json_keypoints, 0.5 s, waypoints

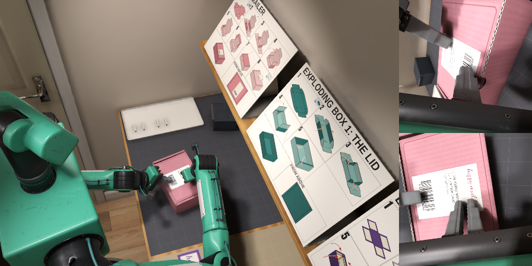R 531 141 90, -5 42 -91, 100 1 -5, 7. L 448 170 86, 82 2 -57, -57 0 -82, 0. Base. Camera 141 -590 1335, 32 56 -76, 89 -46 4
{"right": {"points": [537.8, 90.6, 199.3, 517.7, 140.6, 91.2, 545.0, 140.8, 89.7]}, "left": {"points": [349.8, 168.0, 154.8, 442.8, 169.8, 78.3, 454.2, 169.9, 94.7]}, "base": [0.0, 0.0, 0.000]}

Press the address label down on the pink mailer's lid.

{"right": {"points": [536.2, 52.4, 257.0, 501.5, 97.7, 147.6, 558.3, 92.8, 142.5]}, "left": {"points": [351.8, 208.0, 217.3, 426.8, 209.3, 120.8, 457.0, 213.0, 155.2]}, "base": [0.1, -0.1, 0.000]}
